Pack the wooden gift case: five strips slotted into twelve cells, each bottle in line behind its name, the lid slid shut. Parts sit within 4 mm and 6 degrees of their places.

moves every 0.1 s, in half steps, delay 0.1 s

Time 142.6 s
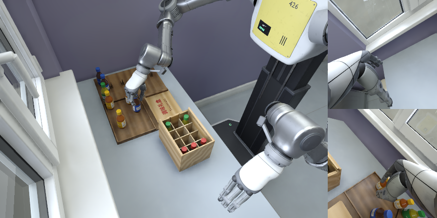C549 R467694435501600499429500429014t515529634i517572636m507547580r489543571e511633537 L553655314500600500581500558104t509510633i525388635m507387635r489387631e639661341

R418500571e490464525
R418502571500502502500e493466522
R418502571
R416500571
R418500571500502500500
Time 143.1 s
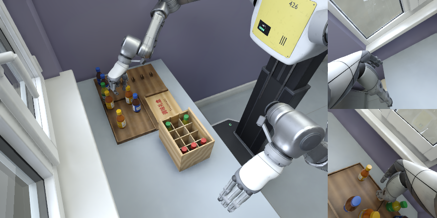C549 R444694454500600499429500430014t515529634i517572636m507547580r489543571e509623545 L553655314500600500581500558104t509510633i525388635m507387635r489387631e639661341

R420500571
R422500570
R426500564
R439498552
R458498538502502502500
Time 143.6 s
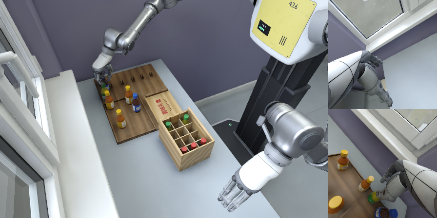C549 R423695472501600499429500430014t515529634i517572636m507547580r489543571e506617544 L553655314500600500581500558104t509510633i525388635m507387635r489387631e639661341

R477498523
hold
hold
hold
hold
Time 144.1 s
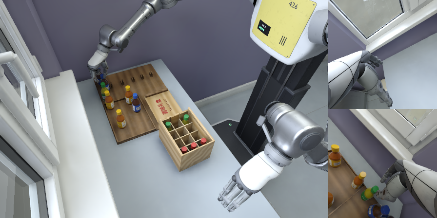C549 R418695476500600500428500431014t515529634i517572636m507547580r489543571e505616542 L553655314500600500581500558104t509510633i525388635m507387635r489387631e639661341

hold
hold
R504498498
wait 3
R504512500t500498500i500502500
R504528500
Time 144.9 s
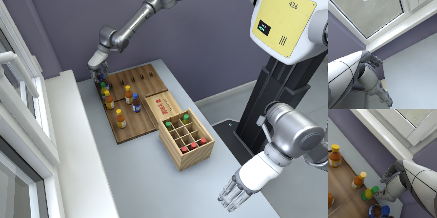C549 R418695475500600500428500431014t515529634i517572636m507547580r489543571e505616542 L553655314500600500581500558104t509510633i525388635m507387635r489387631e639661341

R504538500
R504538500t500499500
R504534500
R502524500500500500500
R502512500
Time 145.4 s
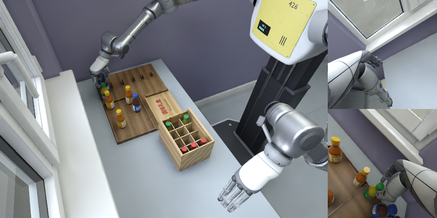C549 R419705475500600500428500431017t515527634i517574636m507547580r489543571e505621538 L553655314500600500581500558104t509510633i525388635m507387635r489387631e639661341

hold
hold
hold
Rt501504500i500496500
Rt501507500i500493500
Rt502510500i500490500
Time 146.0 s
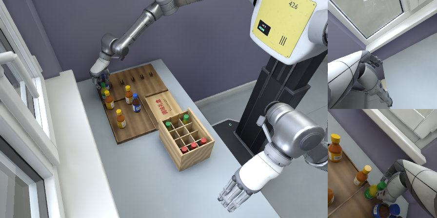C549 R418707475500600500428500431017t515527634i517574636m507547580r489543571e505622537 L553655314500600500581500558104t509510633i525388635m507387635r489387631e639661341

Rt500503499i500497499
Rt501507497i501493497m500500498r500500498
Rt501514495i502487495m500500496r500500497
Rt501516495i502484495r500500497
Rt501516496m500500496r500500497
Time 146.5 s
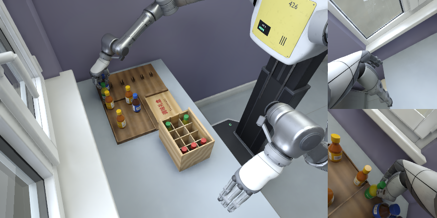C549 R418707475500600500428500431009t516533633i517568635m507547578r489543569e505623537 L553655314500600500581500558104t509510633i525388635m507387635r489387631e639661341

R504486500t501516496m500500497r500500497e494490496
R504468500t501516495m500500497r500500497
R502440500t501515495m500500497r500500497
R504414502t501515495m500500497r500501497
R504398500t501515496m500500497r500501497
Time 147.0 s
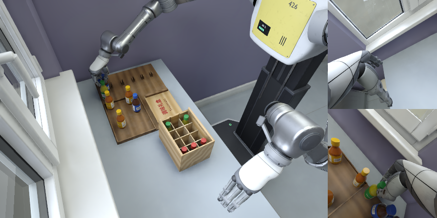C549 R418701475500600500428500431008t516533634i516568635m507547573r489543565e505619539 L553655314500600500581500558104t509510633i525388635m507387635r489387631e639661341

R506390498500498500500t501515496m500500497
R521398489t501515496m500500497r500501498e495444524
R544410475500496498500t501515495m500501498
R568436460t501515495r500501499
R585466449t501515495m499501499r500502499
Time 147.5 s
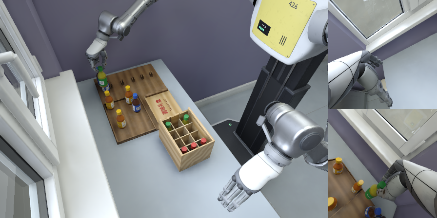C549 R423675473500600500429500430008t516533634i516568635m508547569r489545561e505605549 L553655314500600500581500558104t509510633i525388635m507387635r489387631e639661341

R592486443498498500500t500515496
R594494441t500515496
R594496441500496498500t500515496
R594496441t500515495
R596494442t500515495
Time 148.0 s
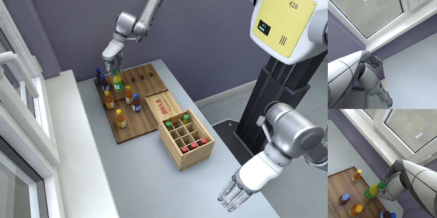C549 R446671458499600500430499428009t516533634i516568635m507548568r489547560e507606553 L553655314500600500581500558104t509510633i525388635m507387635r489387631e639661341

R596494442500498500500t500515495e495518482
R594494441t500515495
R593494443500496498500t500515496
R593494443t500515496
R593494443t500515496
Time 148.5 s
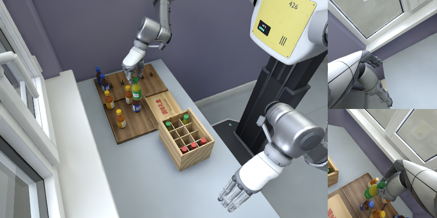C549 R470670443499600500432500427009t516533634i516568635m507548568r489547560e506612549 L553655314500600500581500558104t509510633i525388635m507387635r489387631e639661341

R593494443500498500500t500515495
R593494443t500515495e491530445
R593494443500496498500t500515495e492528437
R591494443t500515495e492528431
R589494445500498500500t500515496e494528428
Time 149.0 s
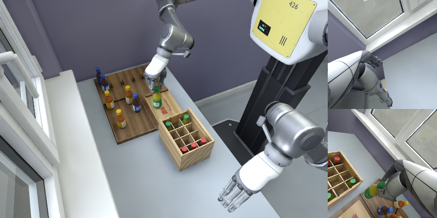C549 R495669427500600500433500426009t516533634i516568635m507548568r489547560e504621536 L553655314500600500581500558104t509510633i525388635m507387635r489387631e639661341

R583494449500498500500t500515496e498526428
R571494458t500515496e500522436
R550496471500498500500t500515495e501514454
R529496484t500515495
Rt500515495
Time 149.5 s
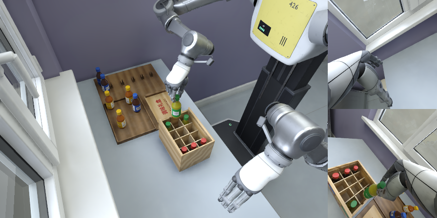C549 R515668415500600500434500425009t516533634i516568635m507548568r489547560e504627519 L553655314500600500581500558104t509510633i525388635m507387635r489387631e639661341

R504498502t499515495
Rt499515496
Rt499515496
Rt499515496
Rt499515495
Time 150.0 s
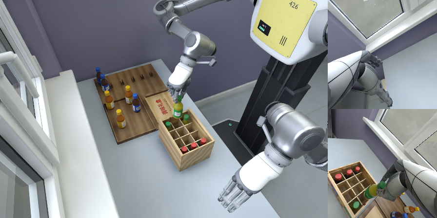C549 R516668414500600500434500425009t516533634i516568635m507548568r489547560e504628517 L553655314500600500581500558104t509510633i525388635m507387635r489387631e639661341

R500498504t499515495
Rt499515495
Rt499515495
Rt499515495
Rt499515495
